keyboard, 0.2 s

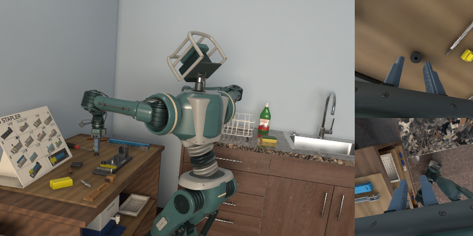R 74 394 1876, 0 100 0, 98 0 -22, 25. L -400 522 1638, 1 100 0, -6 0 100, 37. Base. Camera 577, 2 19 98, 100 -9 0

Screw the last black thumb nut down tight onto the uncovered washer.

L> q1
